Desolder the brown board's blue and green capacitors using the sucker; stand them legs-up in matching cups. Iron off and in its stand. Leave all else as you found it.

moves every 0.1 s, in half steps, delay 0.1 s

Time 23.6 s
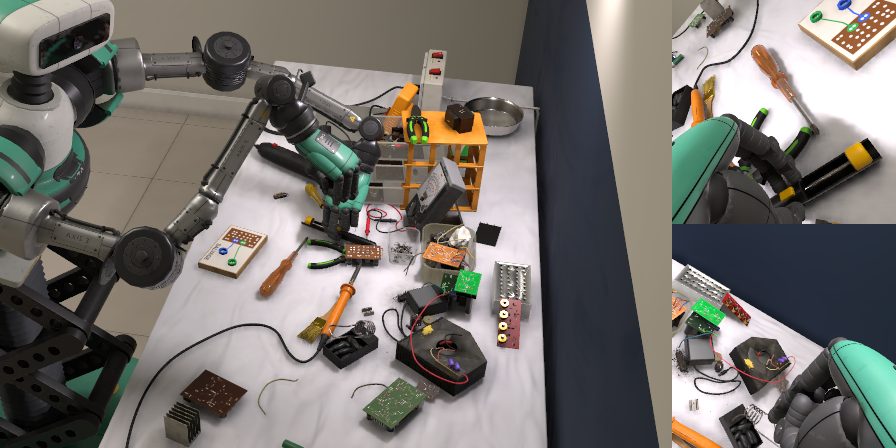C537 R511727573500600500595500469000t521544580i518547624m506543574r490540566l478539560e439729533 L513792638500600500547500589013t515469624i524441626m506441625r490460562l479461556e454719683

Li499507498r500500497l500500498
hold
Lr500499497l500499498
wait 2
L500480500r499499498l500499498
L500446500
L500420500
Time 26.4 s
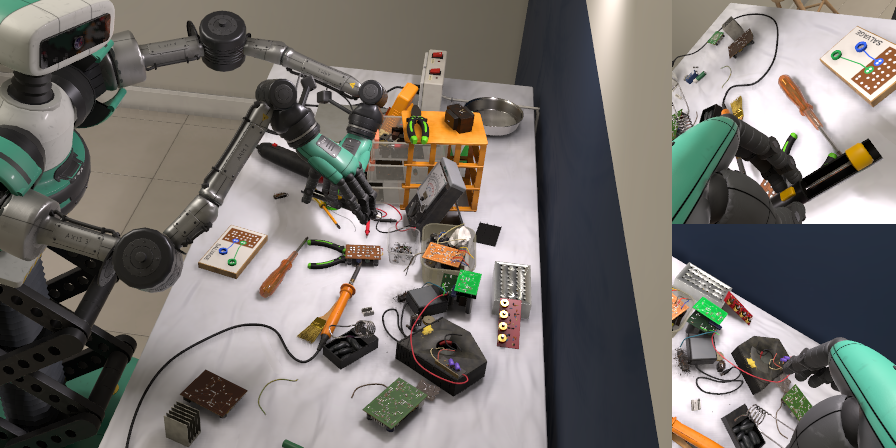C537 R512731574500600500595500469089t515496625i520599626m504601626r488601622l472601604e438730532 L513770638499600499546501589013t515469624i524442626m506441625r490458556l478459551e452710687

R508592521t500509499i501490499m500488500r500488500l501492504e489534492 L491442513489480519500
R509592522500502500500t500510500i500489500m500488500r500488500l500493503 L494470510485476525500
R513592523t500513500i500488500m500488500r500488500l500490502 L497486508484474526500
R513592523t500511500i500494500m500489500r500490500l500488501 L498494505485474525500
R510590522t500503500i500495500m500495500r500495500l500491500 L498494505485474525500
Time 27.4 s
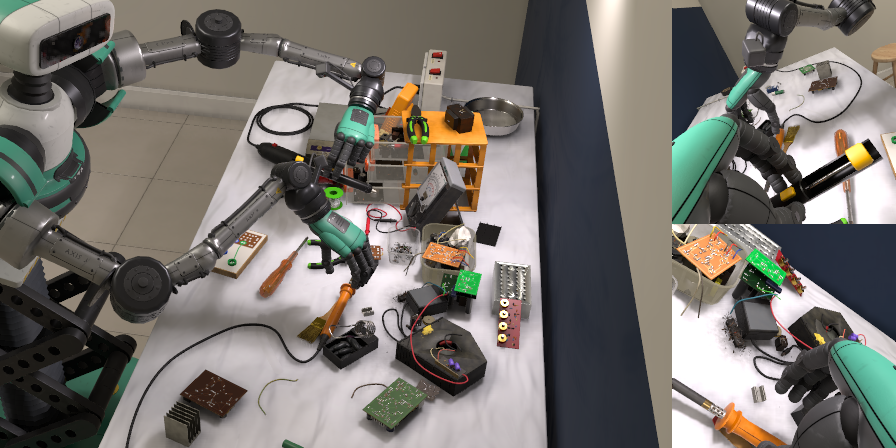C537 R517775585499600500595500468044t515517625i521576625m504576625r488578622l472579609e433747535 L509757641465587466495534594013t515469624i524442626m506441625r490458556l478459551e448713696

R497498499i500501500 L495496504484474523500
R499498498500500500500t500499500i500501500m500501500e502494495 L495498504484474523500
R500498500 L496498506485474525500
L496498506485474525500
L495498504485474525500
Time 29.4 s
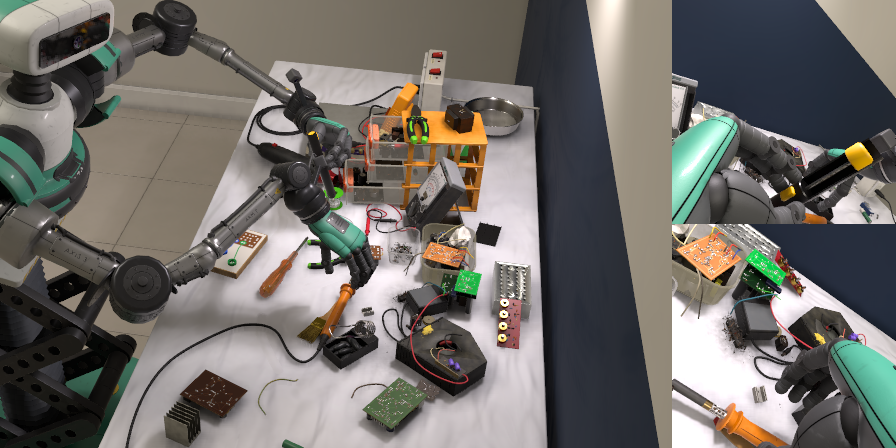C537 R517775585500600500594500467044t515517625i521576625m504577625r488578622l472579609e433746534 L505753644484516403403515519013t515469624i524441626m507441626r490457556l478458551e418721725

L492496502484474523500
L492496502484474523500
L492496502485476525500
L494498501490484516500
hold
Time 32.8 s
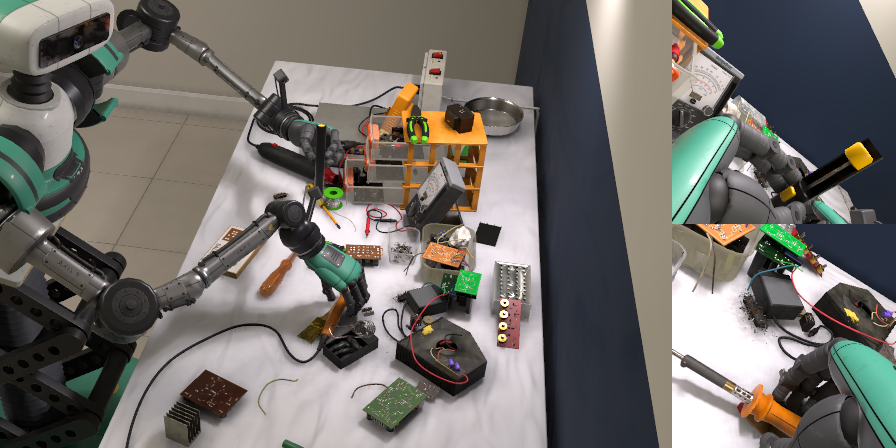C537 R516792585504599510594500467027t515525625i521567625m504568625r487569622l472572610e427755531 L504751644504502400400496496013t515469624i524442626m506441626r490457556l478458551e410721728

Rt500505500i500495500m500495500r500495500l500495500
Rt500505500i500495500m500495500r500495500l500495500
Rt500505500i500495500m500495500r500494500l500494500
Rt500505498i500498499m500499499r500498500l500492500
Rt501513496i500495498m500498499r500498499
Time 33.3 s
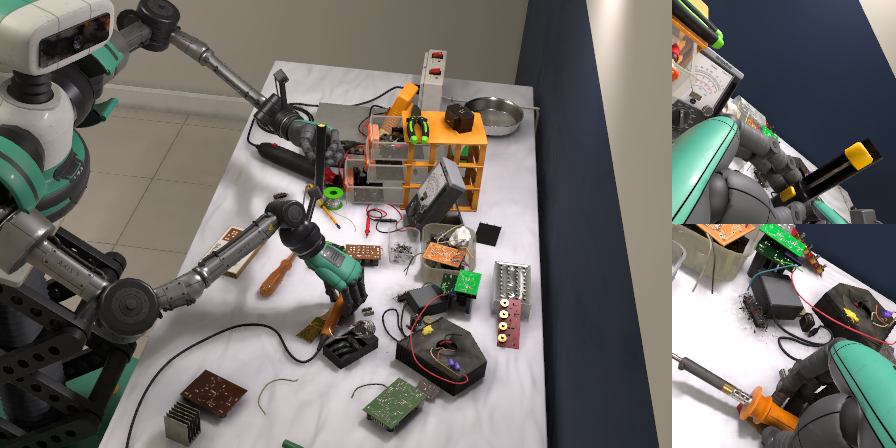C537 R516791585504599510594500467016t515530625i521561626m504561626r487561622l472563610e427755531 L504751644504502400400496496013t515469624i524442626m506441626r490457556l478458551e410721728

Rt502521492i499491496m500496497r501496499
Rt502522492i499489496m500495497
Rm501494497r501496499
Rt501520493i500488496m501494498r500496498
hold
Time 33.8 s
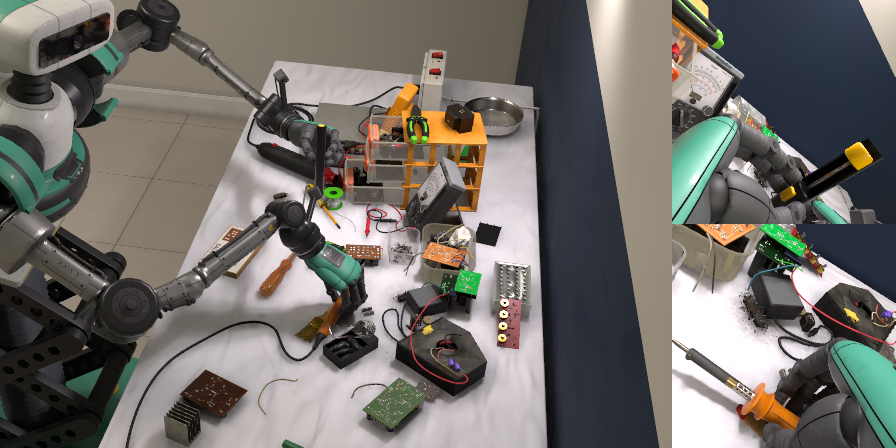C537 R516792585503599510594500467013t516533624i521561625m504561625r488561622l472558610e427755531 L504751644504502400400496496013t515469624i524442626m506441626r490457556l478458551e410721728

hold
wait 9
Rt500510497i499494498m500497499r500498500
Rt499500500i500499500m500499500r500499500
Rt500499500i500501500m500501500r500501500l500501500
Rt500499500i500502500m500502500r500502500l500502500
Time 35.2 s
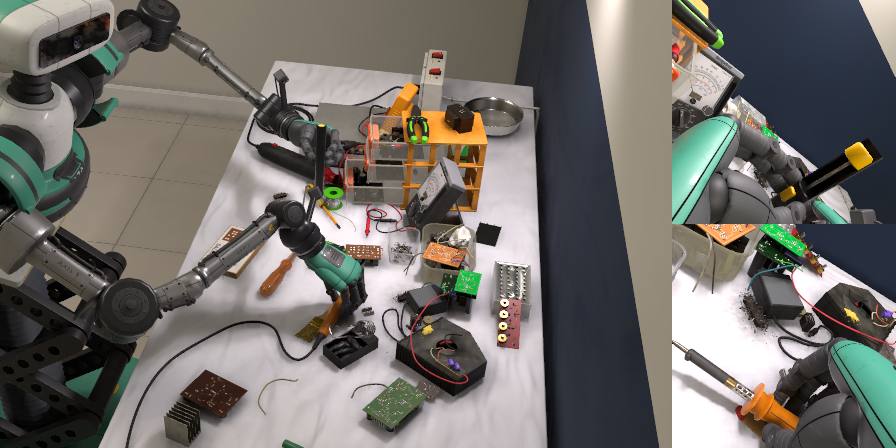C537 R516792585504599510594500467015t516531624i521561625m504561625r487561622l472558610e427755531 L504751644504502400400496496013t515469624i524442626m506441626r490457556l478458551e410721728

Rt500499500i500503500m500503500r500503500l500503500
Rl500503500
hold
Rt500499500m500501500r500503500l500504500
Rl500506500
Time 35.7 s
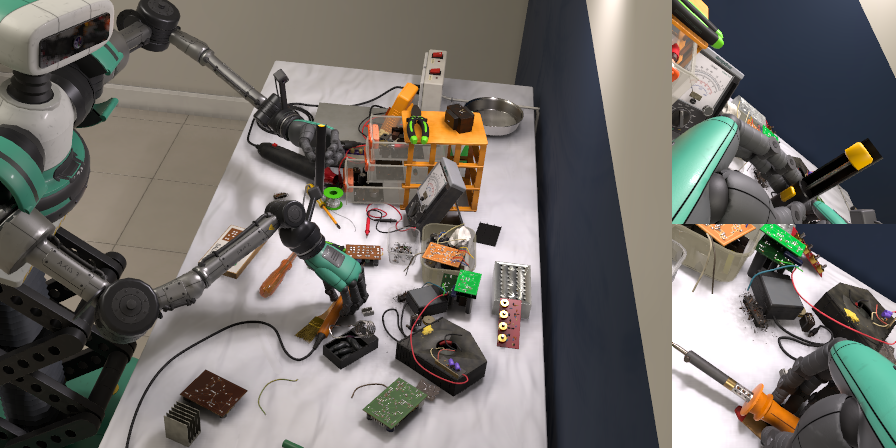C537 R516792585504599510594500467020t516530624i521565625m504564625r487564622l472562610e427755531 L504751644504502400400496496013t515469624i524442626m506441626r490457556l478458551e410721728

Rt499499500m500501500
R500498500
R498496501
R498494501
hold
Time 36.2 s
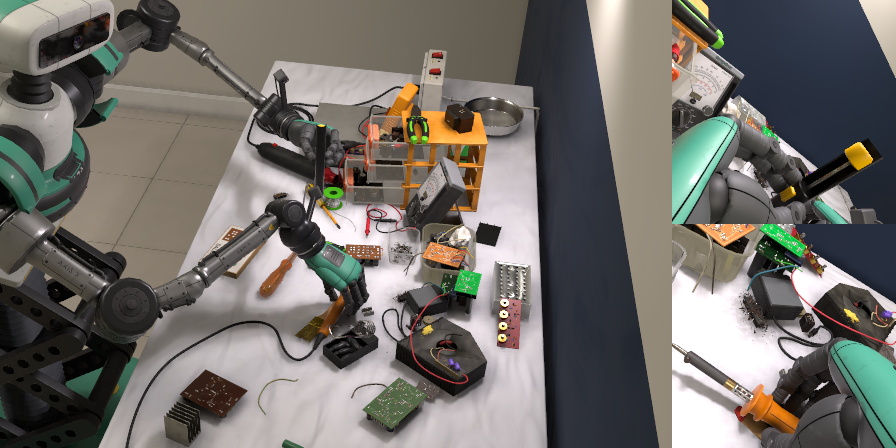C537 R516791585503599510594500467021t515529624i521565625m504565625r487566622l472568610e427755531 L504751644504502400400496496013t515469624i524442626m506441626r490457556l478458551e410721728

hold
Rt500503500i500497500m500497500r501496500l501496500
Rt500506500i500495500m500495500r501494500l501494500
Ri500495500m500495500r500494500l500494500
Rt500501500i500498500m500499500r500494500l500494500
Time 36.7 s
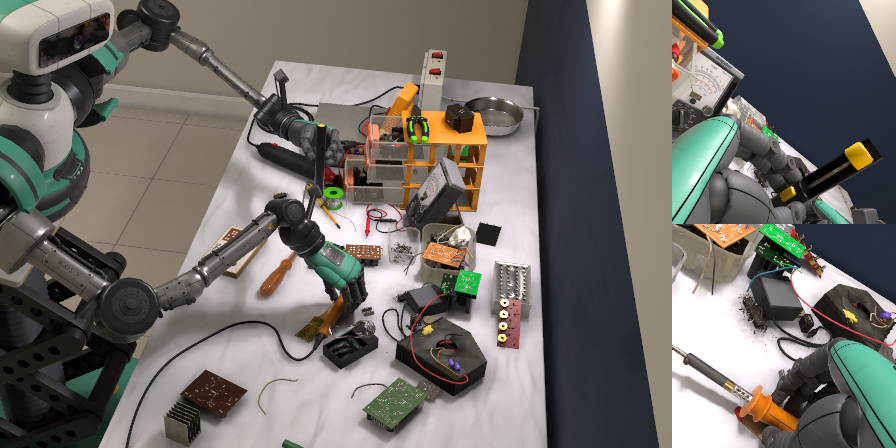C537 R516791585504599510594500467017t515531625i521562626m504562626r488561622l473562610e427755531 L504751644504502400400496496013t515469624i524442626m506441626r490457556l478458551e410721728

Rt501509497i499495498m500498499
Rt502517494i499491497m500496498r500497499
Rt502524491i499489496m500495497r500496498
Rt502522492r500495498
Ri500487496m500494498r501496498l500499500
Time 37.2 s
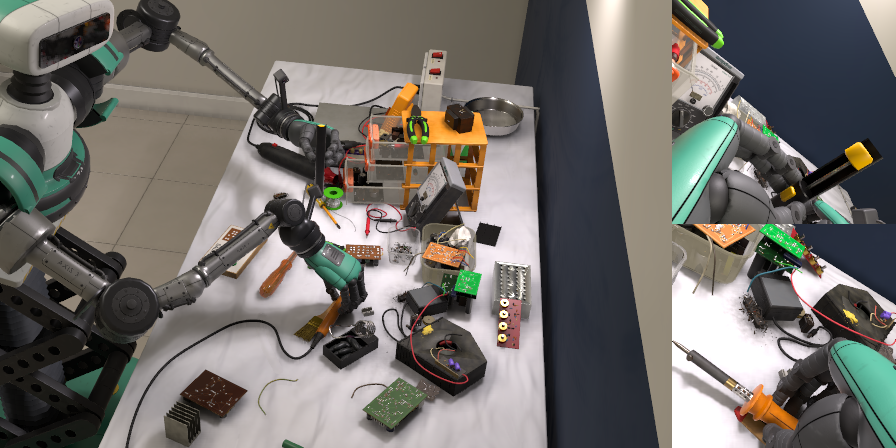C537 R516791585503599510594500467014t516533624i521562626m504561625r487559622l472558610e427755531 L504751644504502400400496496013t515469624i524442626m506441626r490457556l478458551e410721728

Rt501521493
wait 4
Rt500511497i499493498m500497499r500499500
Rt500500499i500499500m500499500r500499500
Rt500499500i500501500m500501500r500501500l500501500
Rt500499500i500502500m500502500r500502500l500502500
Rt500499500i500503500m500503500r500503500l500503500
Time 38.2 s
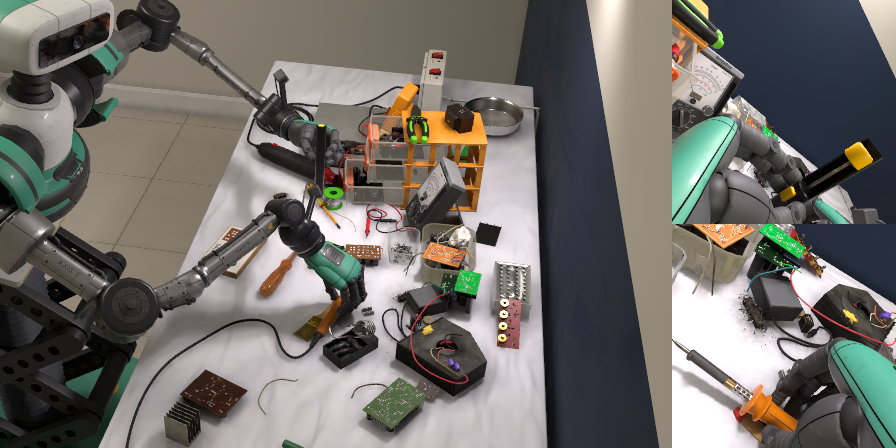C537 R516791585504599510594500467017t516530624i521563626m504562626r488560622l472558610e427755531 L504751644504502400400496496013t515469624i524442626m506441626r490457556l478458551e410721728

Rt500498500i500503500m500503500r500503500l500504500
hold
Rr500503500l500505500
Rt499500500i500499500l500506500
hold
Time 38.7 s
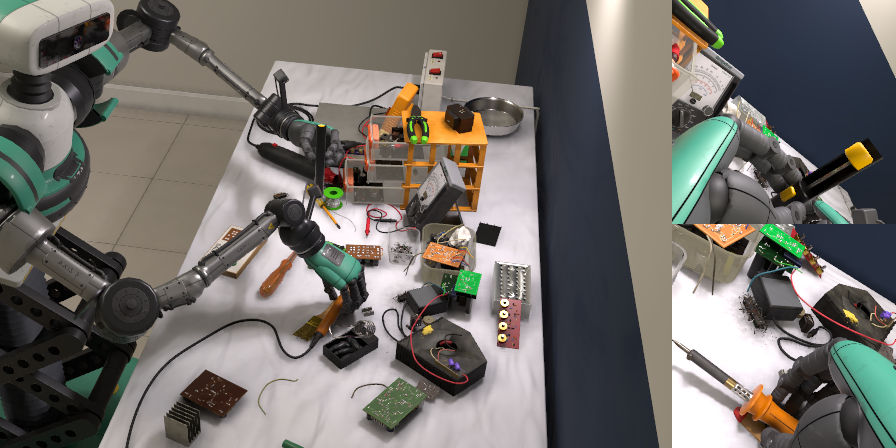C537 R516791585503599510594500467022t516528624i521566626m504565626r488564622l472563610e427755531 L504751644504502400400496496013t515469624i524442626m506441626r490457556l478458551e410721728

Rt499506500i500492499m500494500r500494500l500494500
R500500500l500494500
R500502500t500506500i500493500m500494500r500494499l500493499
Rt500503499i499498499m500499499r500495499l501495499
Rt501511497i499494498m500498499
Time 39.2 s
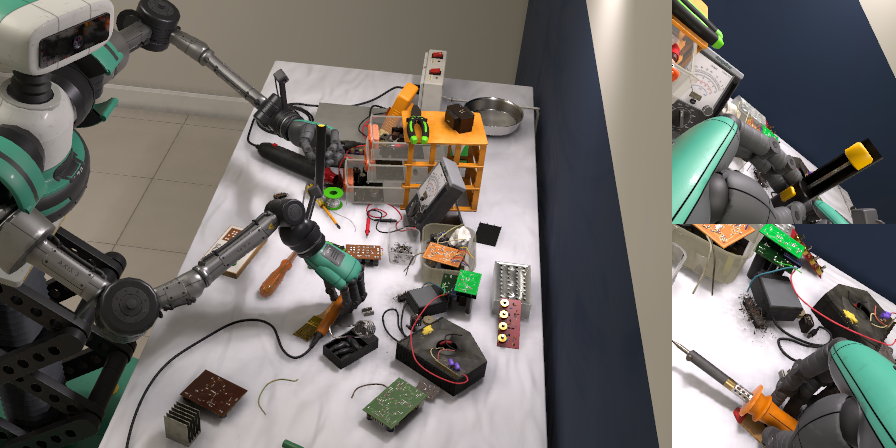C537 R516791585504599510594500467016t515530625i522562626m504561626r488559622l472561609e427755531 L504751644504502400400496496013t515469624i524442626m506441626r490457556l478458551e410721728

Rt502520493i499490496m501496497r500498499
Rt502524491i499488495m501494497r500497499
Ri499487496
Rt502522492i499486495
Rm500493498
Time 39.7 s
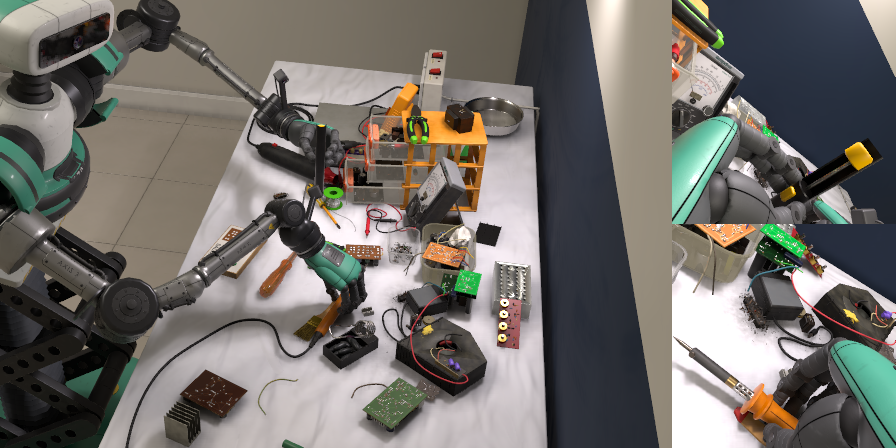C537 R516791585503599510595500467014t515533624i521562626m504561625r487559622l473557609e427755531 L504751644504502400400496496013t515469624i524442626m506441626r490457556l478458551e410721728

Rt501521493
hold
hold
R494458501
R487416502501500497500e513474485
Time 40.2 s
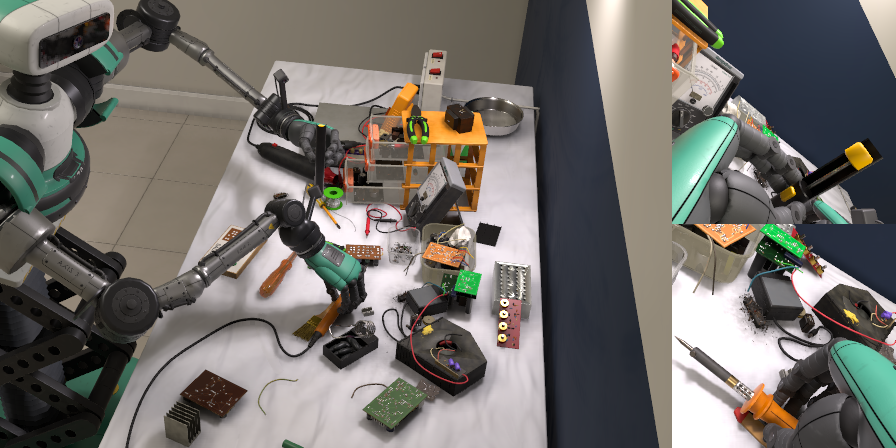C537 R516791585503599510594500467014t515533624i520562626m504561626r487558622l473557609e427755531 L504751644504502400400496496013t515469624i524442626m506441626r490457556l478458551e410721728

R483400502503492488500
R478416504504484480500 L498498501
R478438504506478475500
R478454504507478472500
R479466503507478472500
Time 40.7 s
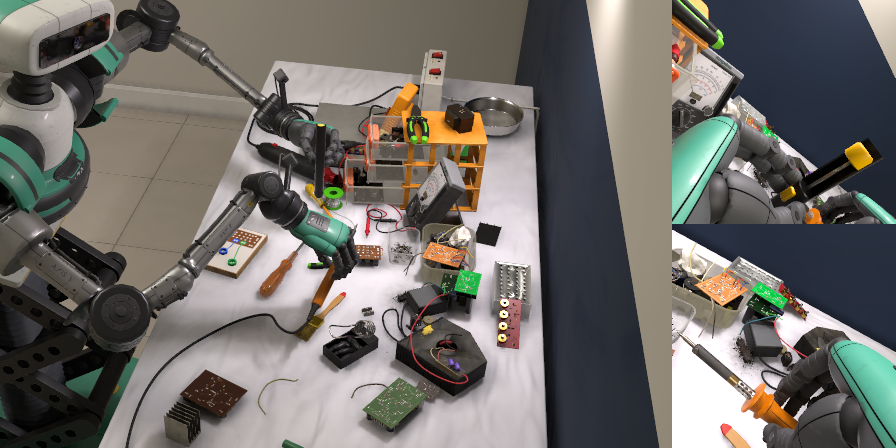C537 R512770586517597514597486478014t515533624i520562626m504560626r487558622l473557609e426752523 L504751644504502400400496496013t515469624i524442626m506441626r490457556l478458551e409721728

R480470505505478473500
R479474503505476473500
R479476503507478472500 L499500498500498500500
R481478502506480475500 L498502483500490500500
R484480503505482478500e472500469 L498506468499480498500
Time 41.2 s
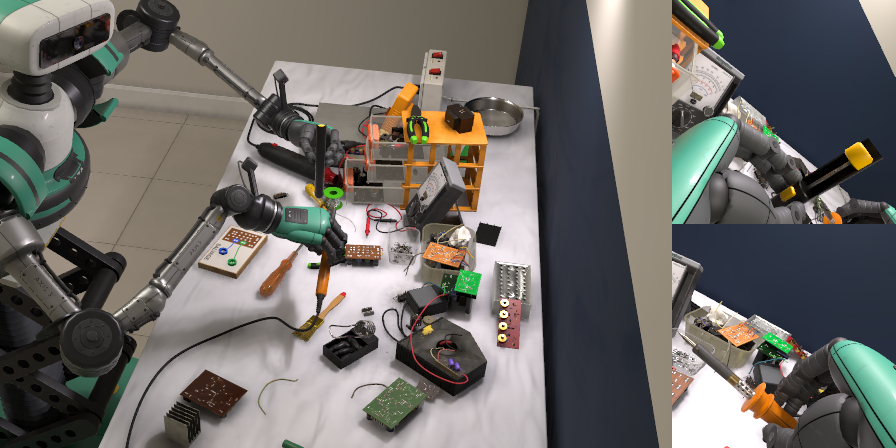C537 R507763587537590525593463496014t515533624i520562626m504560626r487558622l473557609e417756512 L504751643505502400400496495013t515469624i524442626m506441626r490457556l478458551e409721728

R486482502504484480500t500521492i500486495r501496499e475498472 L496508460499476498500
R487484502505486482500 L494510461500476500500
R487484502505486482500 L493510463500476500500
R487484502503484483500 L495510462500476500500
R486482502503482479500 L496512455500472500500
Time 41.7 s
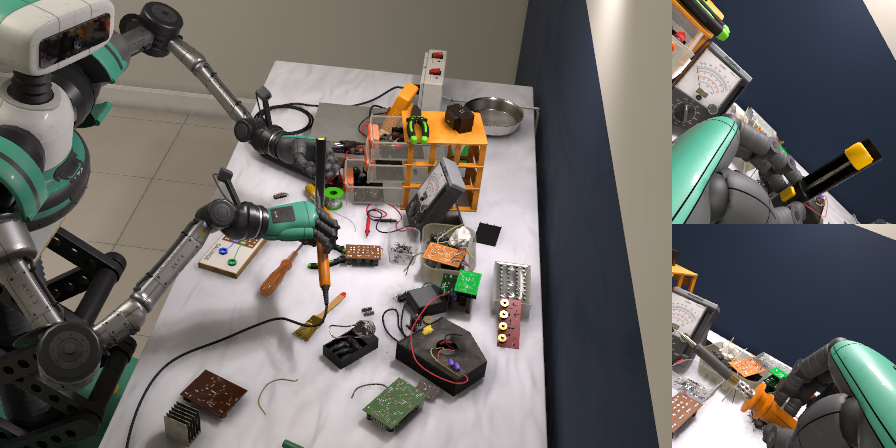C537 R504758588548581534585447507014t515532624i521562626m504560626r488557622l473557609e410756505 L503754633524501403403496476013t515469624i524442626m506441626r490457556l478458551e411724728

R484478503506480475500 L495516447501466502500
R481476502507478472500 L491520440501464502500
R481476502506478471500 L490520438501464502500
R481476502506478471500 L492520437501464502500
R482476504507476472500 L492516437500464500500
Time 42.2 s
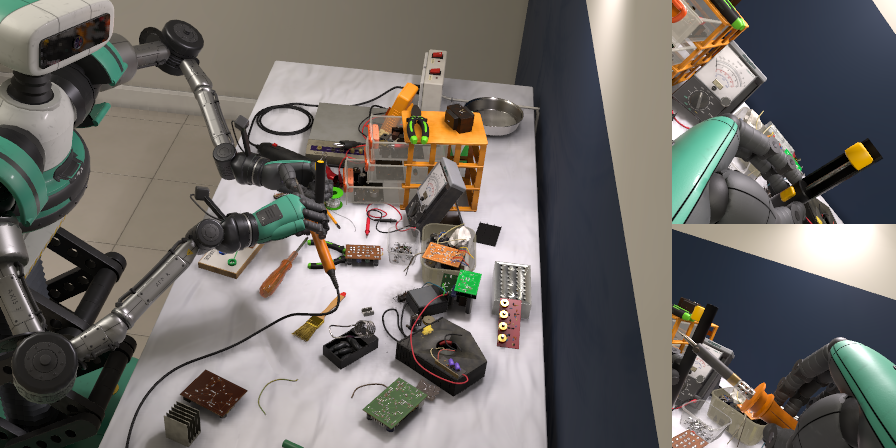C537 R500752590558567547567428518014t515532624i521562626m504560626r488557622l473557609e403757500 L502758619550502414414495450013t515469624i524442626m506441626r490457556l478458551e423731721

R484476503507476472500 L491514435500464500500
R483478502507478472500t499521492 L491516435500464500500e566556406
R481478502507478472500 L490522438499466498500e556554400
R484476503506476471500 L491528444499468498500
R489476510506476471500 L493536463499480498500
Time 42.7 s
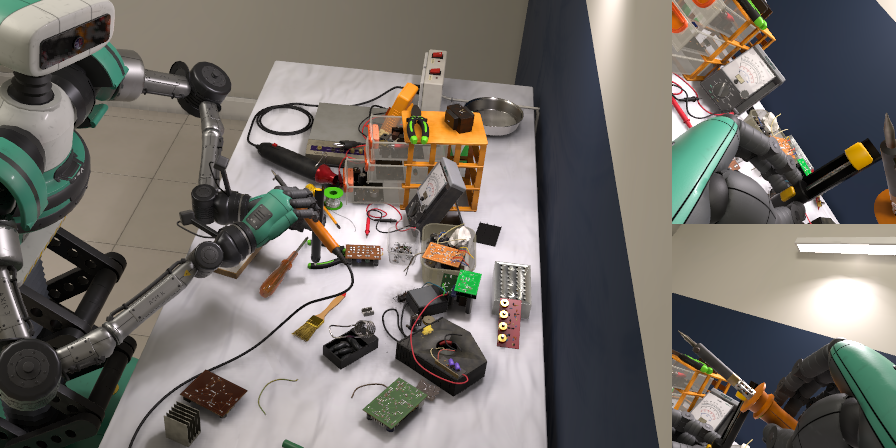C537 R496745591561548563542413525014t515532624i521562626m504560626r488557622l473557609e397758497 L500764604574503433433496426013t515469624i524442626m506441626r490457556l478458551e439745699

R495478518505478473500 L497542484
R511484532504484480500 L499530498500498500500
R526492545503490488500 L501512502
R535498550
R536502547501498497500
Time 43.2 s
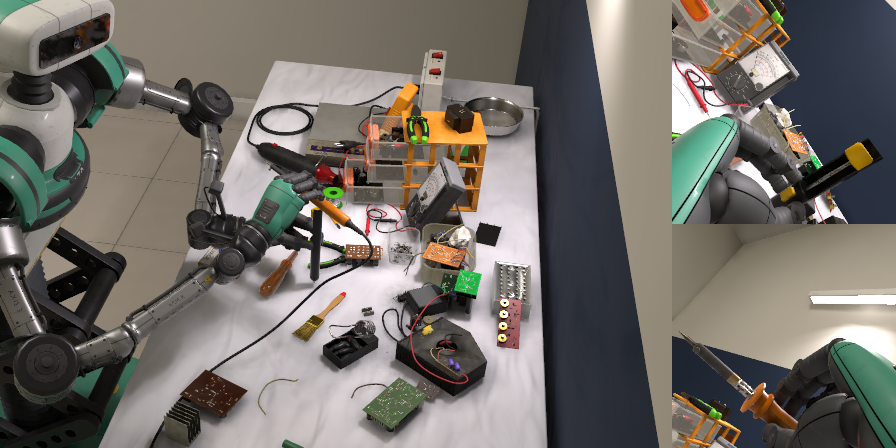C537 R498741599558534573522406527014t515532624i521562626m504560626r488557622l473557609e402759501 L500771600579502438438496421013t515469624i524442626m506441626r490457556l478458551e441752689

R525500530
R510500511500500500500t498521493m500494497r500496498
hold
hold
hold
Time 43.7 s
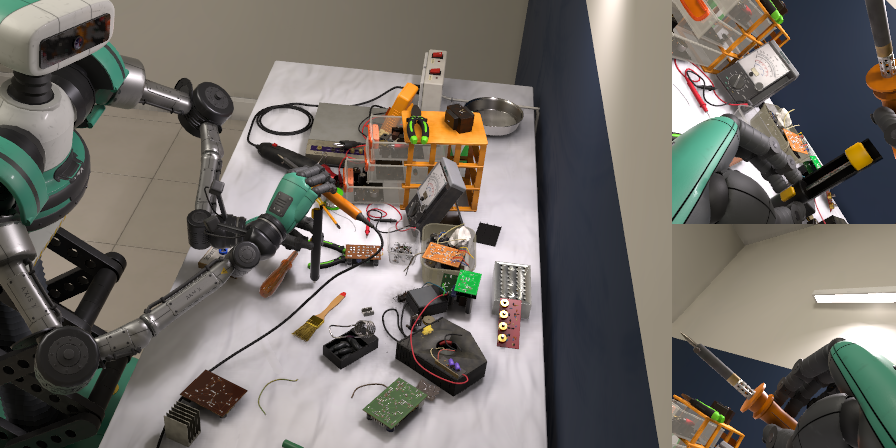C537 R503741604558534574521406527014t515532624i521562626m503560625r487556621l473557609e408760507 L500771600578503438438496422013t515469624i524442626m506441626r490457556l478458551e441752689

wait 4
L499500503t502491498i498506498m500503498
L499502503t502493498i499505498l501501500
R498498501t497522492i500487496m501495498r501498499 L500504500t502494499m500502499r500500502l501501501
Lt502495499i500504499r500501503l501501502
L500502500t501495499m500501500r500501503l501501503
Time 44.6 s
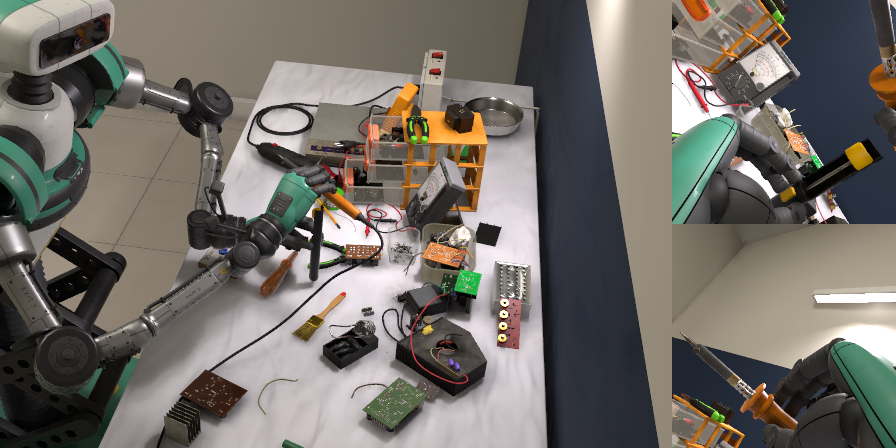C537 R502741604558534574521406527014t515532624i521562626m503560625r487556621l473557609e408760507 L500771601578503438438496422013t515470625i524442626m506441625r490458556l478459551e441752690

L498504501t501495499i499503499r500501503
Ll500501502
L500502500t501496499r500500502l500501502
L500504500r500500502
L500498500t500496499
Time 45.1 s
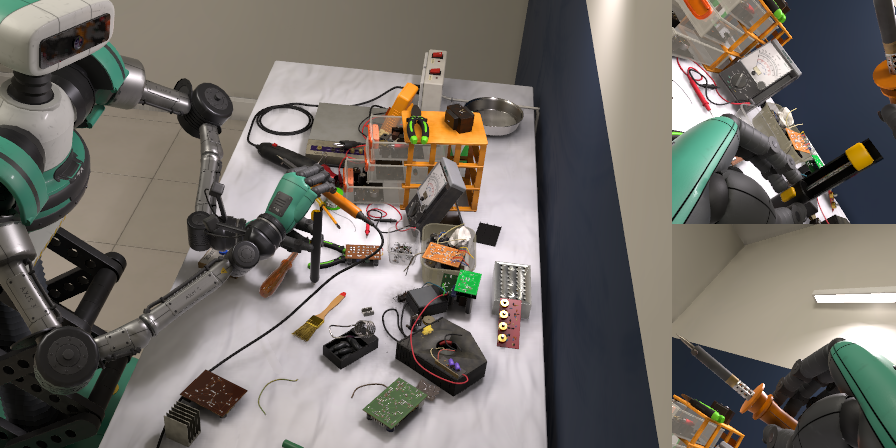C537 R502741604558534574521406527014t515532624i521562626m504560626r488557621l473557609e408760507 L500772601578502438438496421014t515470625i524441626m507441626r490459561l479460555e441753690

Ll500500501
L500498500r500500501
hold
hold
hold
R504516500
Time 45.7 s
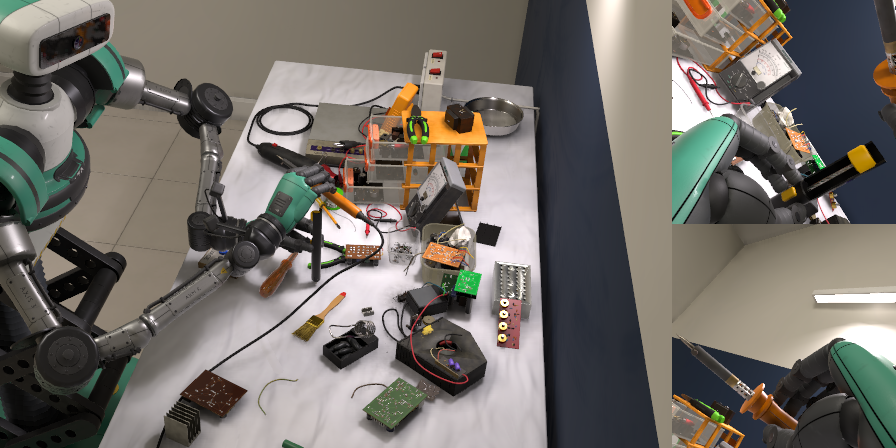C537 R502741604558534574521406527014t515532624i521562626m504560626r488557621l473557609e408760507 L500772601578503438438496421014t515470625i524442626m507441626r490459563l478460557e440753690

R508532498
R506542499
R503542501 Li500502499
R500542500
R500546500 Ll501500501
